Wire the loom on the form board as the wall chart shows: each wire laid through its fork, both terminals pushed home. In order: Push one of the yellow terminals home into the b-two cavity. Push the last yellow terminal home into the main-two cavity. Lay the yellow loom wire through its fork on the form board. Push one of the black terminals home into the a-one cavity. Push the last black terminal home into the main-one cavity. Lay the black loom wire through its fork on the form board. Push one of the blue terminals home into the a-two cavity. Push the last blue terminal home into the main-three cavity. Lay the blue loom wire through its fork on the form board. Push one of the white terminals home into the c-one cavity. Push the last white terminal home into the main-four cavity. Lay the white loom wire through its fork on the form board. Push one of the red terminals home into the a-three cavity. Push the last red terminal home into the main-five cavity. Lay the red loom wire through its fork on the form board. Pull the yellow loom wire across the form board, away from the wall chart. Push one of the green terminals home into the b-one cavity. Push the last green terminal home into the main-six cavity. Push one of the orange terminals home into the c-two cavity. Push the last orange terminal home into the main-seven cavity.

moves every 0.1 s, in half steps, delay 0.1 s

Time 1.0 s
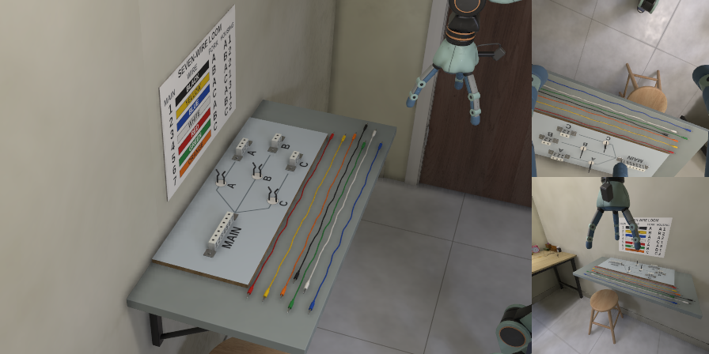C538 R600735618499600500455500411142t500418647i571541647m429541647e680644600

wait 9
R503502508500506500500t500501500i499500500m501500500
R522514546500538500500t500512500i490494500m510494500
R544526587500574500500
R556530606500590500500t500510499i491495499m509495499
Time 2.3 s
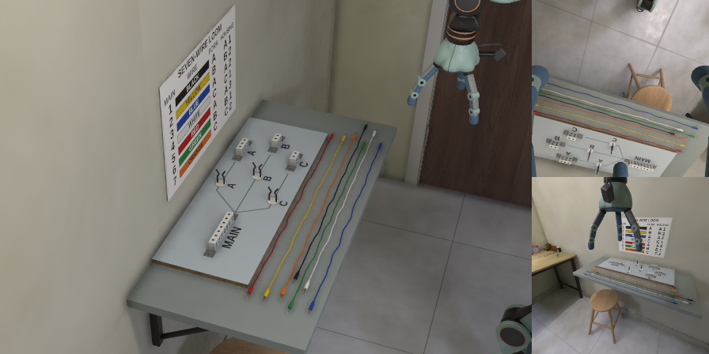C538 R602736622499600500445500417140t500422647i567539647m433539647e680644599

R557532607500590500500t500507499i491495499m509495499
R557534607502592499500t500506500i490495500m510495500
R554532607503590498500t500505500i490494500m510494500
R554532607502590499500t500506500i489494500m511494500
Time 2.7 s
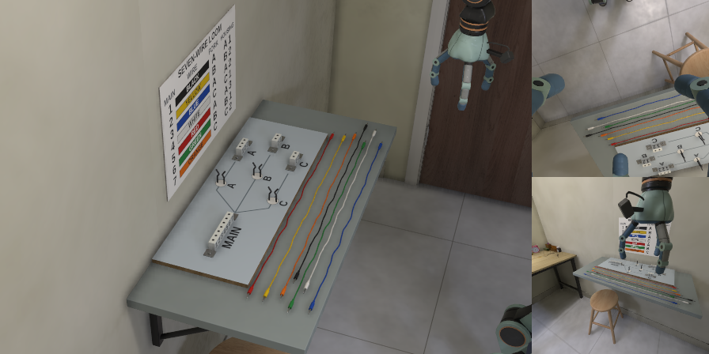C538 R614743645499600499404499471111t500435646i554532646m446532646e678645600

R555532609502592499500t500507500i490494500m510494500
R555532609500592497500t500508500i490494499m510494499
R556532606502592496500t500509500i490494495m510494495
R555532609503592498500t500509500i490494491m510494491
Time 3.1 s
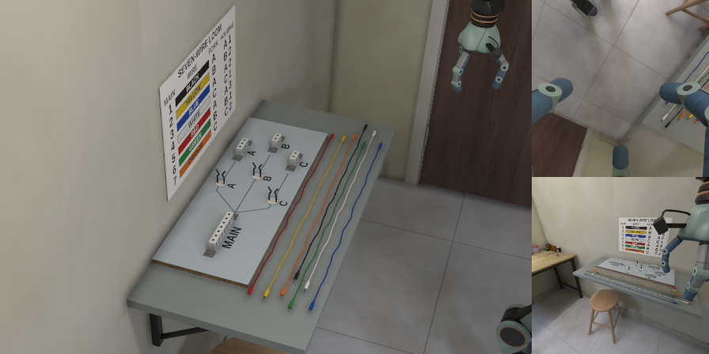C538 R625750669499600499408500539087t500443647i542524646m458524646e671647609

R552532601502584499500t500509500i488493488m512493488
R535520562502552499500t500511495i489494491m511494491
Rt500512492i490494495m510494495
R500500500t500512489i492495498m508495498
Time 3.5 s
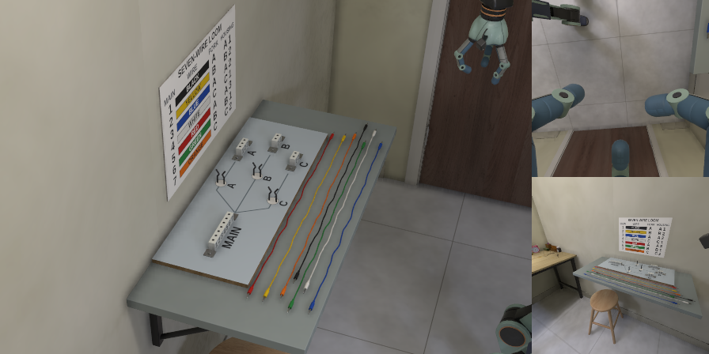C538 R636756689499600499444501583056t500455645i527516634m473516634e668650621

R499500498502500499500t500512490
Rt500509494i495497500m505497500
Rt500507498i496498500m504498500
Rt500505500i496498500m504498500
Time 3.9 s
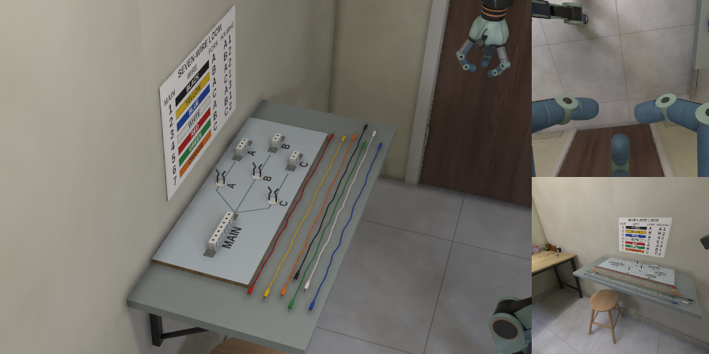C538 R636756689500600500445500584033t500471633i519511633m481511633e668650621

Rt500505500
Rt500506500 B505503502
Rt500504498i497498498m503498498 B514509504
Rt500503500i500499500m500499500 B525515508
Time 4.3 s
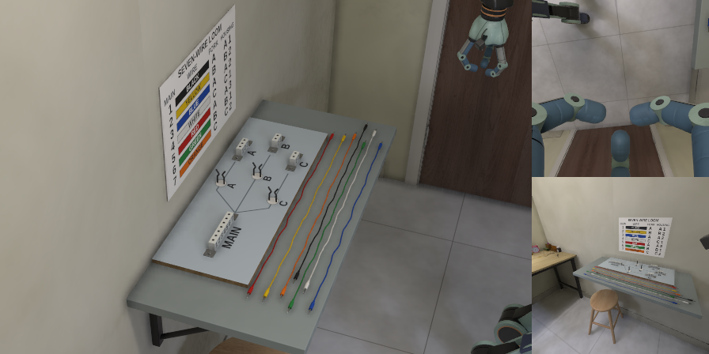C538 R635756689500600500445500583023t500478633i516509633m484509633e667650621

Rt500502499i497498498m503498498 B536522511
Rt500502501i501501501m499501501 B543527513
B548530515
B552532516
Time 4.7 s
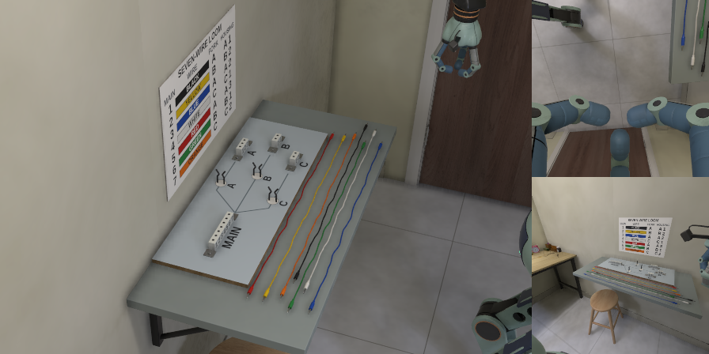C538 R615756686500600500442500582018t500481632i514508631m486508631e649650619

B553533517
B552532517
B548530515
B543526513
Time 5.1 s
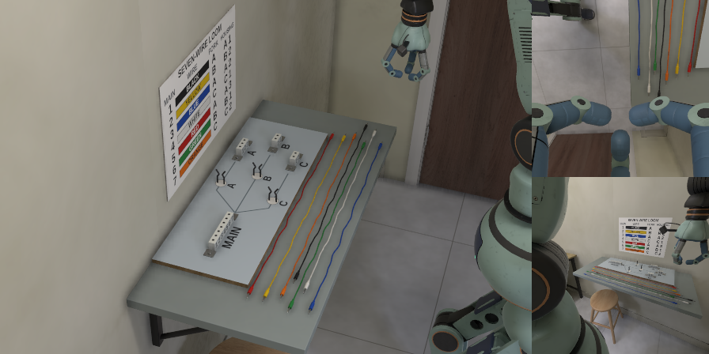C538 R583756679500600500438500579020t500482633i515509633m485509633e621650614

B535521511
B525515508
B515509505
hold
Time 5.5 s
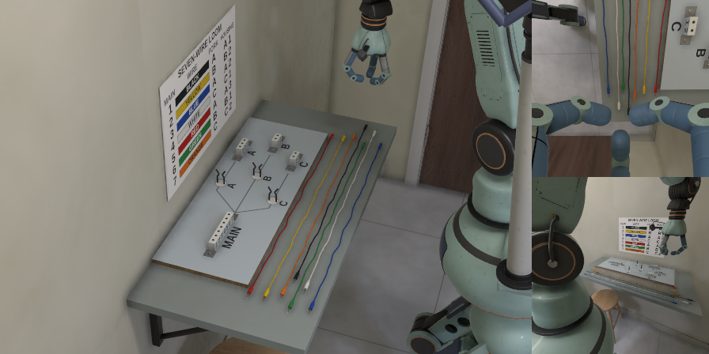C538 R561756674500600500436500576020t500482633i515509633m485509633e602650611

hold
B500500500
E494504
E485511
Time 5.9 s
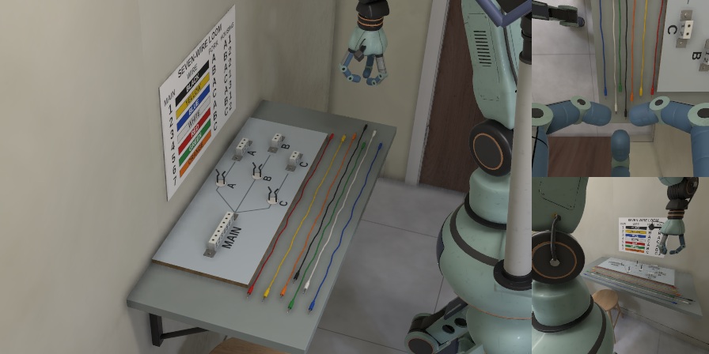C538 R561756674500600500435500576020t500482633i515509633m485509633e600650610

E480515
hold
hold
hold
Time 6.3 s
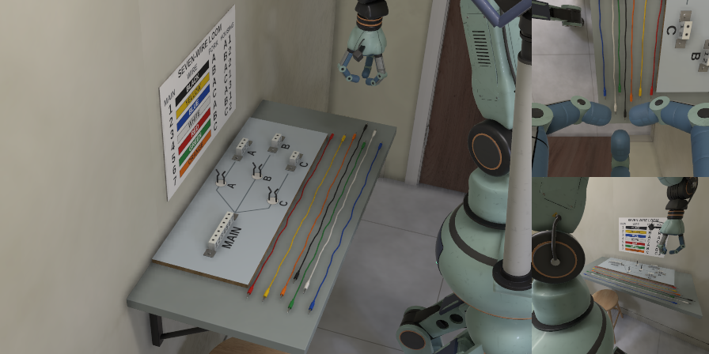C538 R560756674500600500435500576020t500482633i515509633m485509633e600650610

hold
hold
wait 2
R500516510500538500500
R498534521500578500500
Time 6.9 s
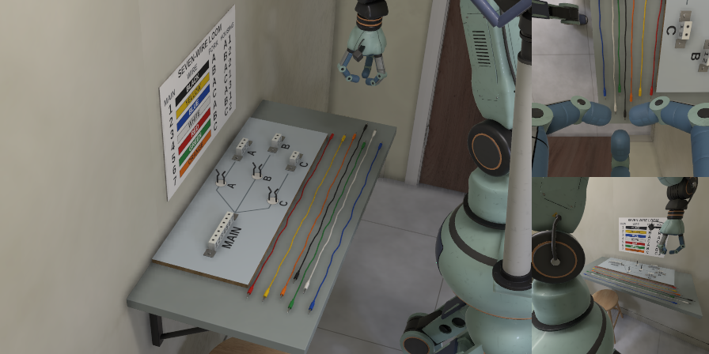C538 R560756674500600500435500576020t500482633i515509633m485509633e600650610

R495540525500592500500
R497538524502590499500
R499536523502590499500
R499538523500592500500
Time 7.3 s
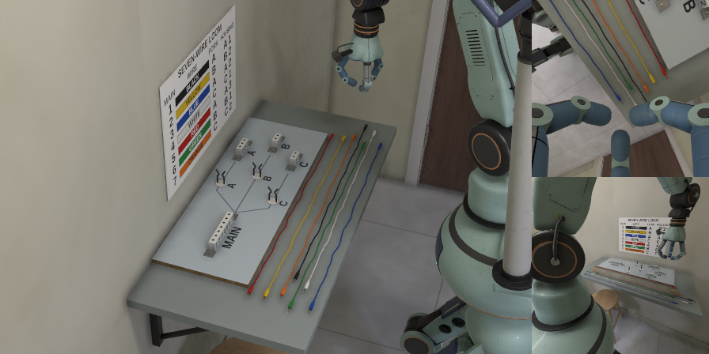C538 R559764679500600500493500600020t500482633i515509633m485509633e596654617

R497538524500590500500
R497538524502590499500
R497538524502590499500
R497536524502590499500
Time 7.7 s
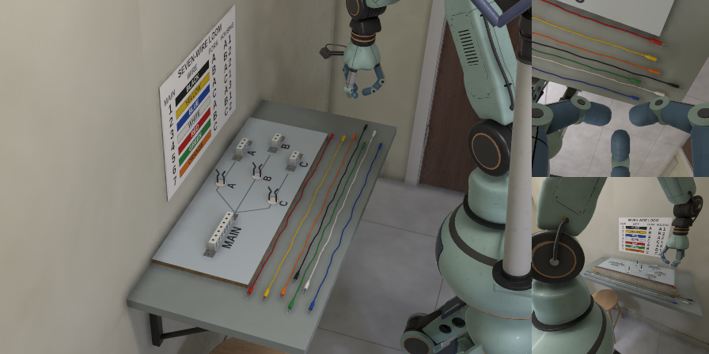C538 R559772684500600500560500580020t500482633i515509633m485509633e593658624

R497536524502590499500
R498538521503590501500
R497538524503590501500
R497542524500586500500
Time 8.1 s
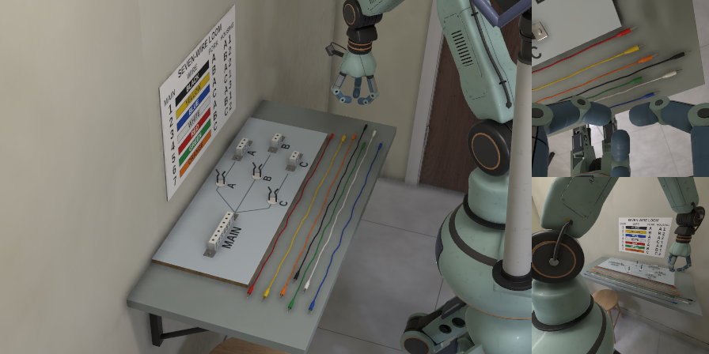C538 R558781689501600500597500523020t500482633i515509633m485509633e590663631

R496556529500570500500
R496570537502548499500
R495588542503528501500
R495596542501510502500
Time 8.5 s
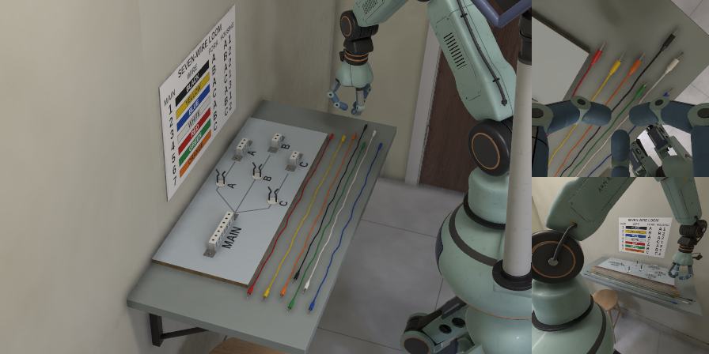C538 R557793696501600499596499471020t500482633i515509633m485509633e586671640

R497562527
hold
R502500499
hold
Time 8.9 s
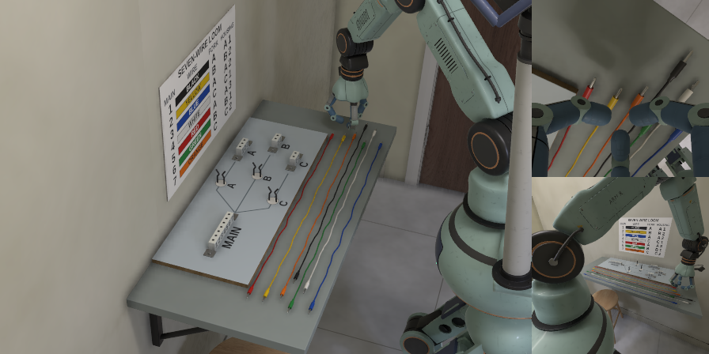C538 R556806702500600499594500466020t500482633i515509633m485509633e583681649

R499504498
R494522492
R493540486
R493542486
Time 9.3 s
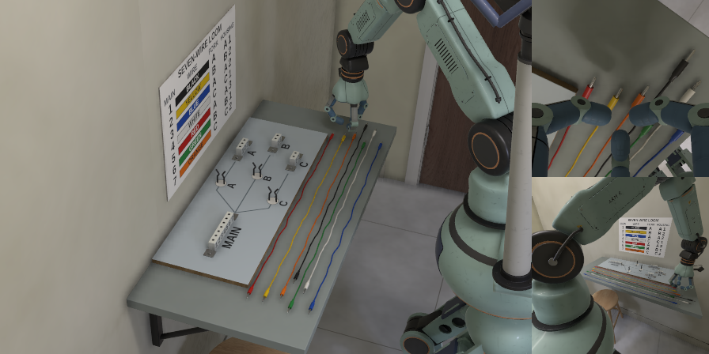C538 R556808701500600500594500467020t500482633i515509633m485509633e582682649

R493534490
R497524495
R499518498
R500510500
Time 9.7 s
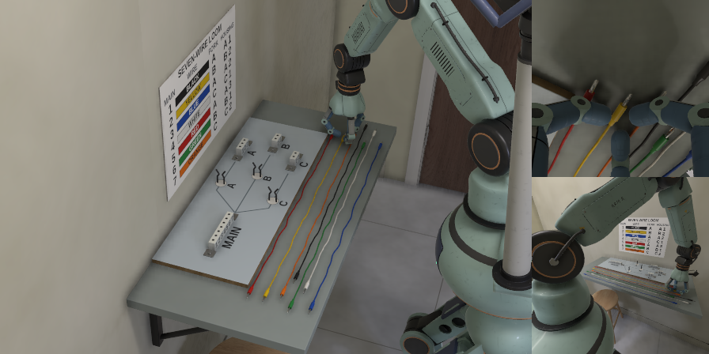C538 R555816699500600500594500467020t500482633i515509633m485509633e580686650

hold
hold
hold
R500504500
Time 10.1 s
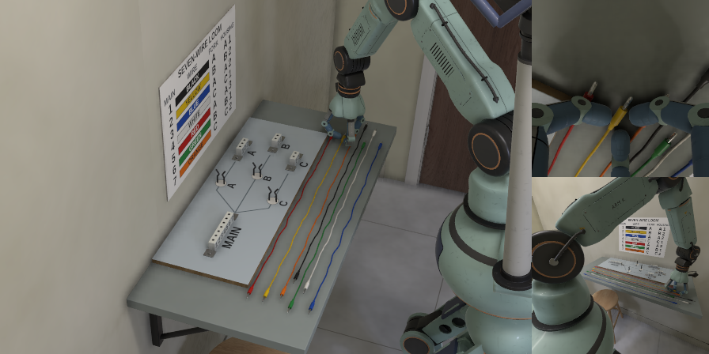C538 R555817699500600500594500467019t500482632i515509633m485509633e579687651

hold
R500504500
Rt500498501
hold
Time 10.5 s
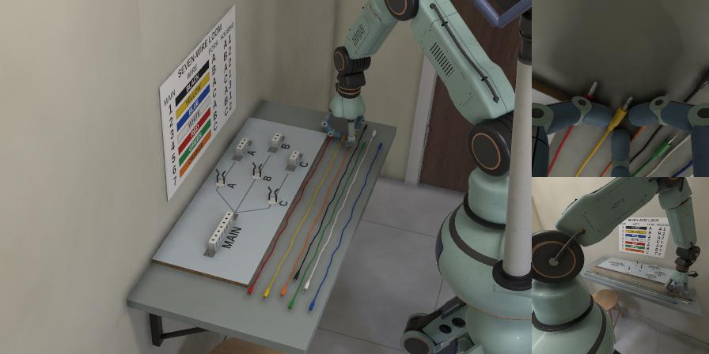C538 R555817699500600500594500467019t500483632i515509633m485509633e579687651

hold
hold
hold
R500502500
hold
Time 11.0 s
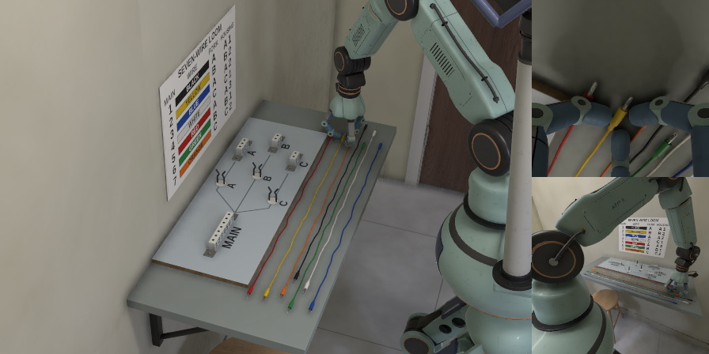C538 R555817699499600500594501467019t500483632i515509633m485509633e579687651

hold
Rt500498502
Rt500504501i496497500m504497500
R500502500
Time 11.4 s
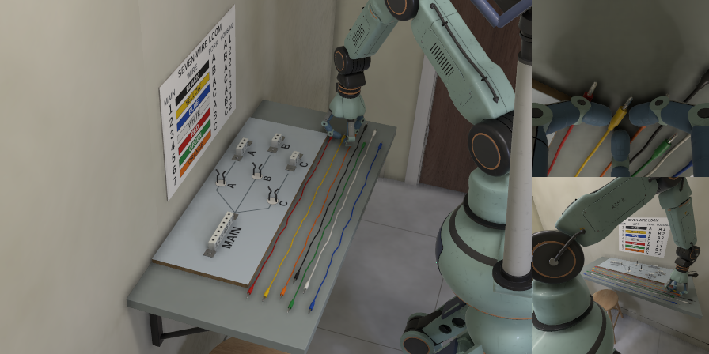C538 R555817699500600500594500467020t500482632i515509633m485509633e579687651

Rt500505500i496497500m504497500
Rt500505500i495498500m505498500
Ri495498500m505498500
Rt500499500i500500499m505497500
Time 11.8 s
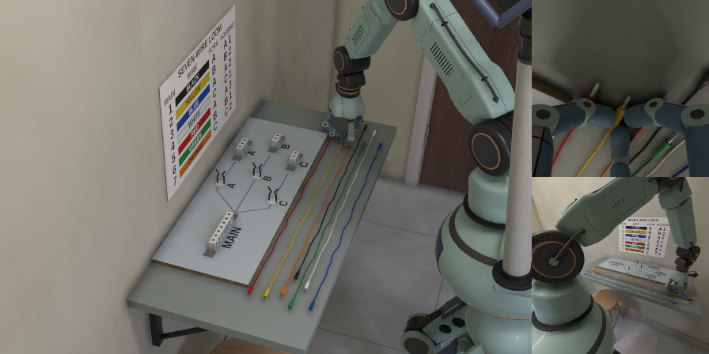C538 R554817699500600500594500467009t500487633i511507633m489506633e579687651

Rt500501498i498497497m502498497
Rt500504497i496496495m504496495
Rt500505497i494495495m505496494
R500506500i495495496
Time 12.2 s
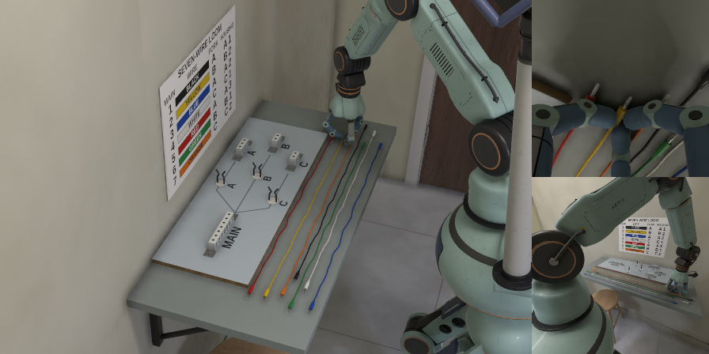C538 R555817699500600500594500467007t500488632i509507632m491506633e579687651

Ri496495497
R500506500
R500502500499496498500
R501488497499490496500
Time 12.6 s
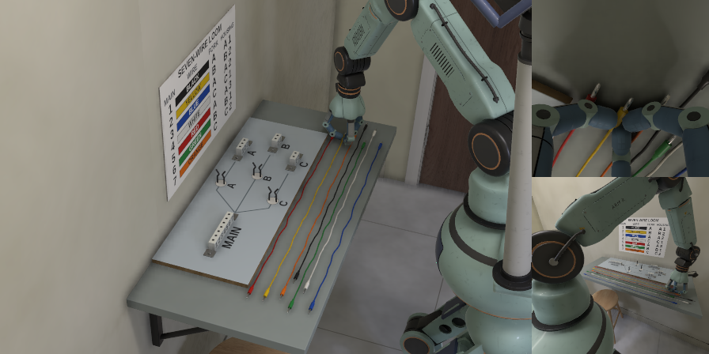C538 R555817699500600500594501467005t500488632i508507632m492506632e579687651

R498476497500478493500
R494476492496456488500t500503499i499495498m503496496
R492484488495438482500i500495498m502496497
R492490488494424477500
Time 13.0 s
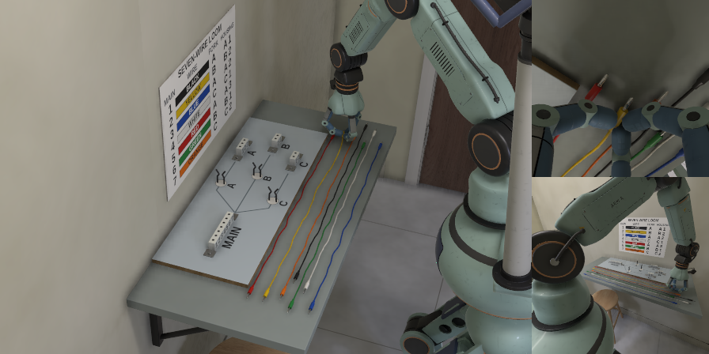C538 R554813698505600500599495485005t500488632i507506632m492506632e578685649

R491494487493418476500t500504498i499495498m503496496
R490494485488418476500m504495496
R490494485485418474500i498494497
R490494485480418475500
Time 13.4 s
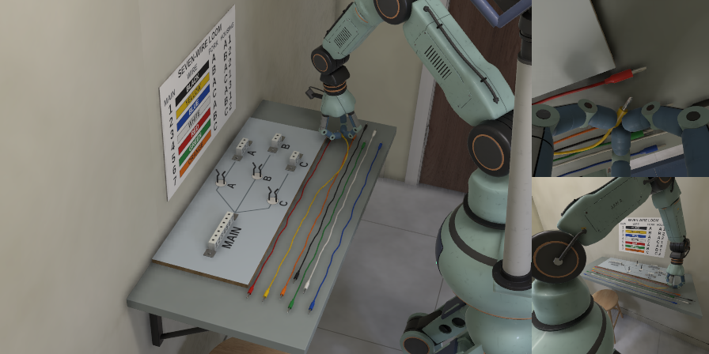C538 R553812695522598502587479544005t500488632i508506632m492506632e573687646

R491496487478424476500i499494497
R490500490481432476500
R487508492485448481500
R486516497490470490500
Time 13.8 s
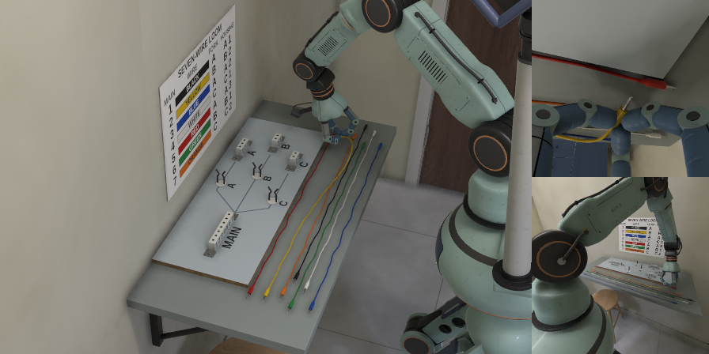C538 R551811692538592506543477587005t500488632i508506632m492505632e567690643

R488520501497488495500
R494512502
hold
R500500500
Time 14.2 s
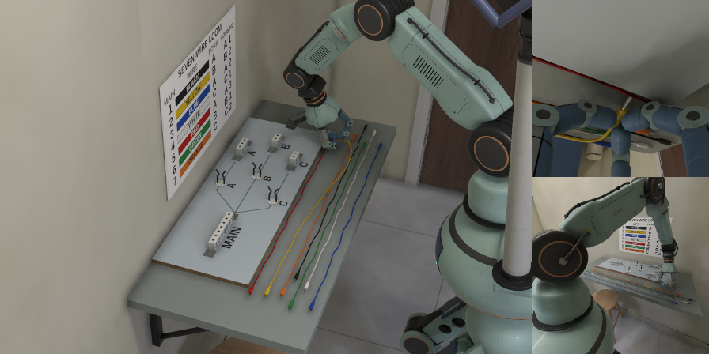C538 R549814692542590508529479593005t500488632i508506632m492505632e564695643

hold
hold
hold
hold
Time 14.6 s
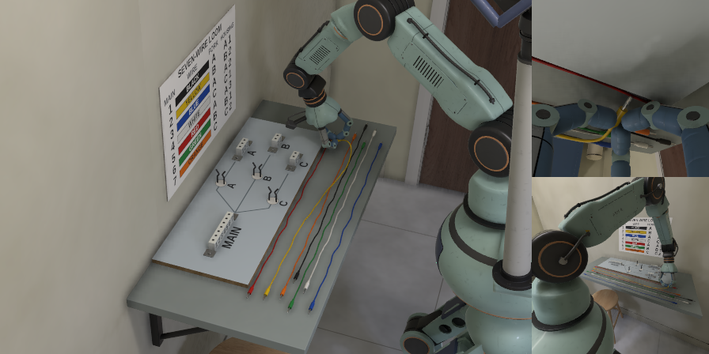C538 R549814692542591508529478593005t500488632i508506632m492505632e564695643

R491502501
R483502504498498501500i500494498m503494496
R482498503498498504500
R481494501500498510500
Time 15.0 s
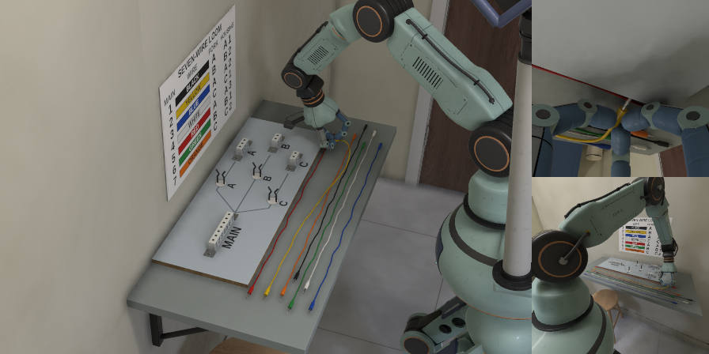C538 R547814692541591508528479594005t500488632i508506632m492505632e563696643

R480490502496496522500
R480490502494492533500
R488490504490490538500t500506497i495499497m507498496
R493486507490490538500m506499496
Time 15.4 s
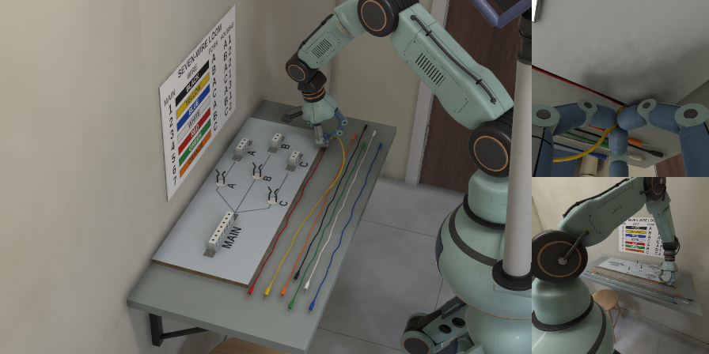C538 R543813692527596506528486595005t500488633i508501631m490503632e566691643

R492488513491490533500m507498495
R489486512492490527500i499500500m505497497
R491466508497494517500
R497448502
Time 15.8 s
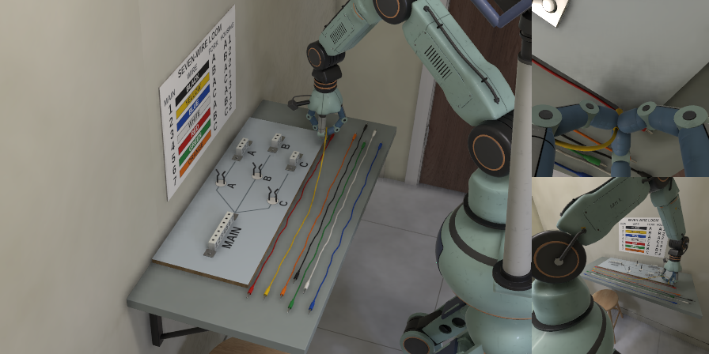C538 R540810694502600501522499598003t500489632i506503630m491506632e574685645

R499464498498500501500i498499499
R500488500
hold
hold
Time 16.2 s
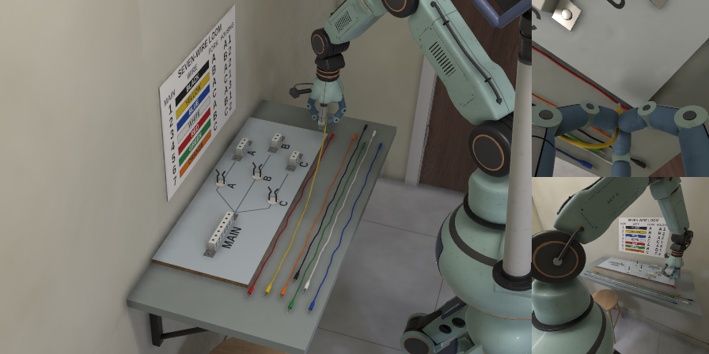C538 R540802694500600500521500598003t500489632i506503631m492506633e576681643

hold
hold
hold
hold
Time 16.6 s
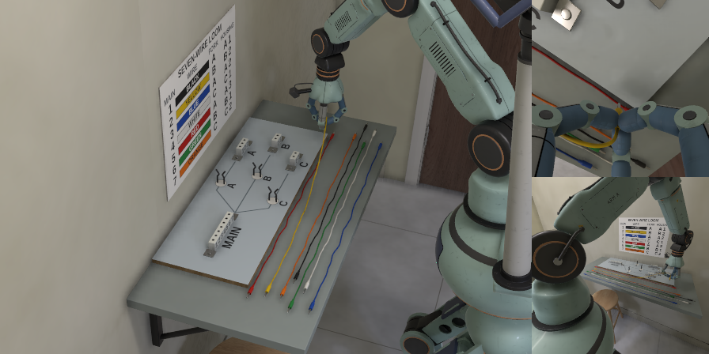C538 R540802694500600500521500598003t500489632i506503631m492506633e576681643

hold
hold
hold
hold
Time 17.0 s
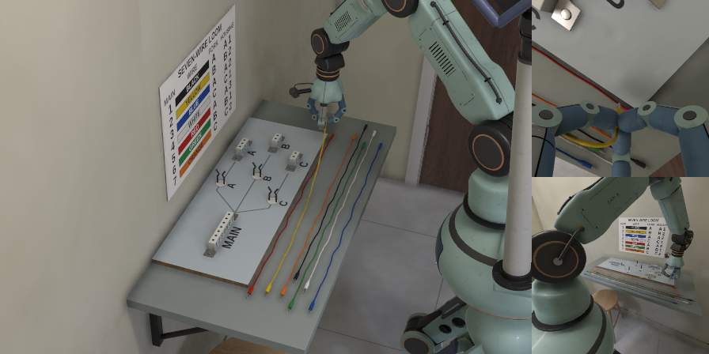C538 R540802694500600500521500598003t500489632i506503631m492506633e576681643

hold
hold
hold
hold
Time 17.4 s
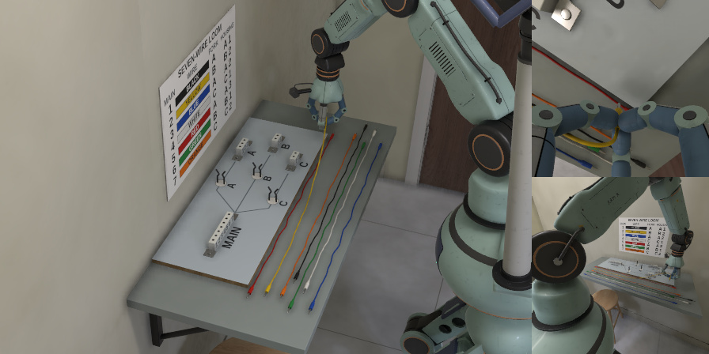C538 R540802694500600500521500598003t500489632i506503631m492506633e576681643

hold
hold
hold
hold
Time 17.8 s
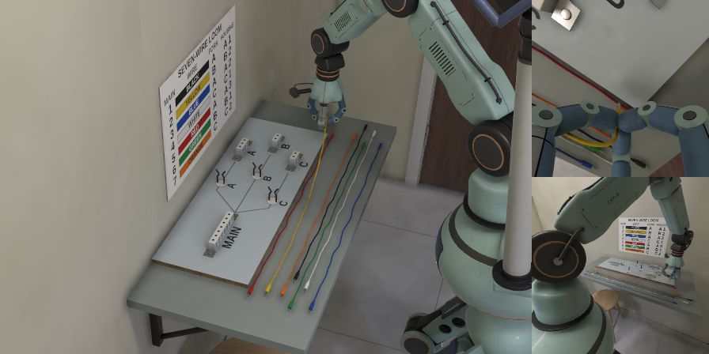C538 R540802694500600500521500598003t500489632i506503631m492506633e576681643

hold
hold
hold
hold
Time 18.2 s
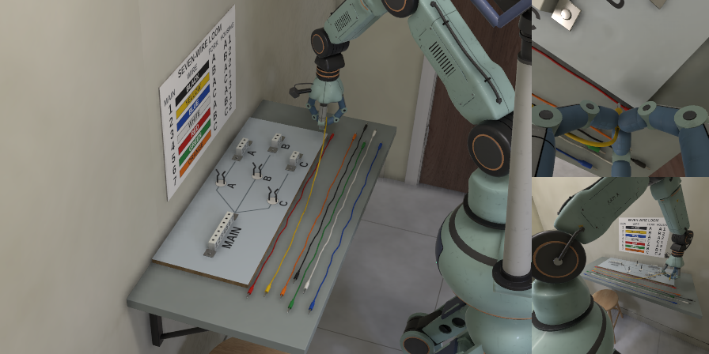C538 R540802694500600500521500598003t500489632i506503631m492506633e576681643

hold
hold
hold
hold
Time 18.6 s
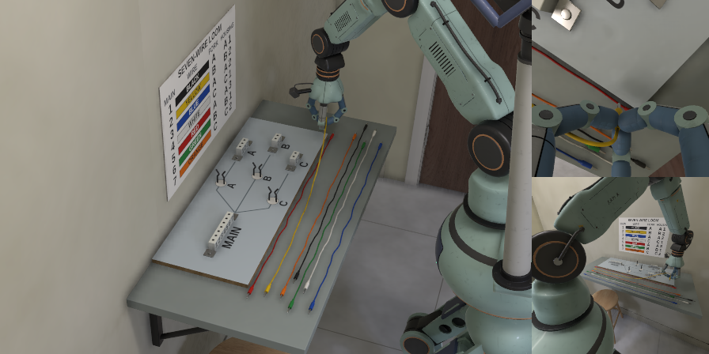C538 R540802694500600500521500598003t500489632i506503631m492506633e576681643

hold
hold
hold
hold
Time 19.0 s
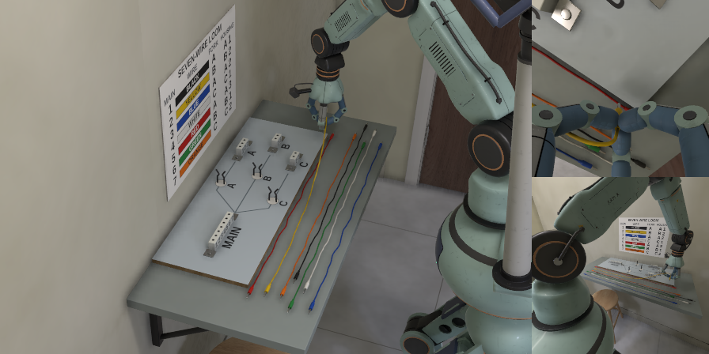C538 R540802694500600500521500598003t500489632i506503631m492506633e576681643

R497494499
R478460496500504500500
R453430491500512500500
R431436482499530503500
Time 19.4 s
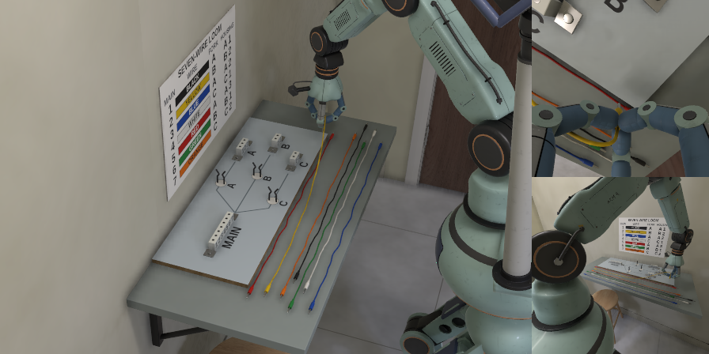C538 R538799694500600500522500597003t500490632i506503631m492506633e576679641

R415458476501548504500
R404482474500562507500i497499498m506496496
R402502475501568509500t500505497i496498497m506495495
R423520497500554507500m507495495
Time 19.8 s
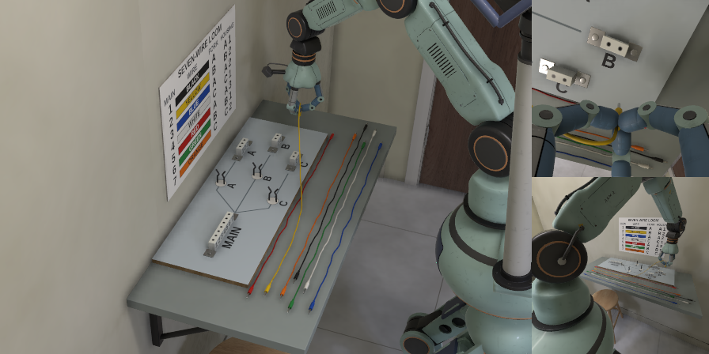C538 R520789689496600501553501585003t500490632i506503631m492506633e571679636

R448530516499536506500
R474522518501518504500
R493508507
R500500500
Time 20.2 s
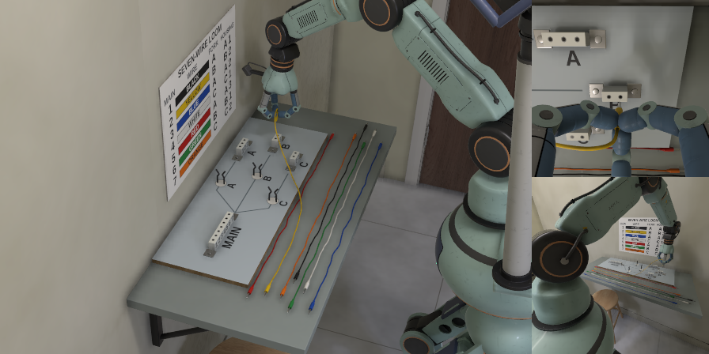C538 R507793690493600502576504565002t500490632i506503631m492506633e565686638

hold
hold
R503518501
R508532497
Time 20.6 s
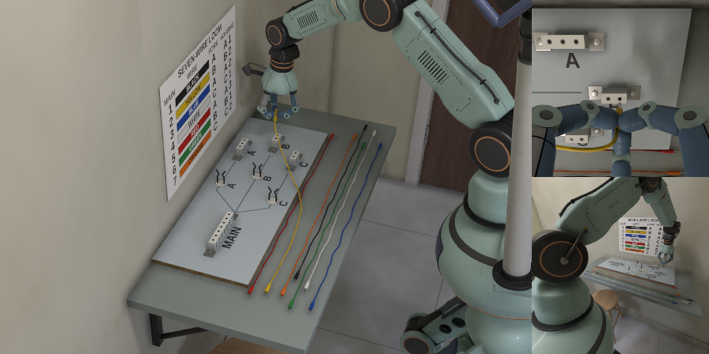C538 R507793690493600503576504565002t500490632i506503631m492506633e565686638

R509536496
R510530498
R510522498
R506514498
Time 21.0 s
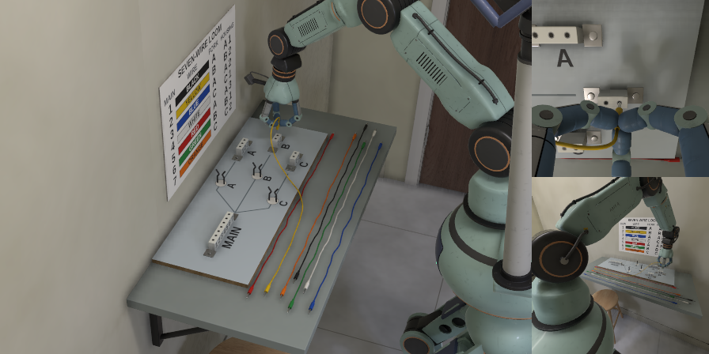C538 R509801690493600503576504565002t500490632i506503631m492506633e565688639

R500512500
R495510503
hold
hold
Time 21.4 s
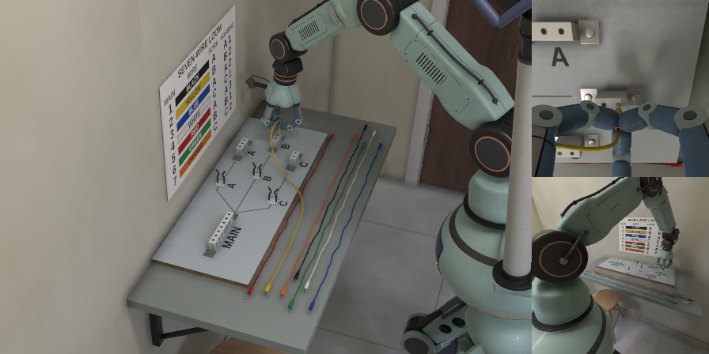C538 R509803690493600503576504565003t500490632i506503631m492506633e564690640

hold
hold
hold
hold
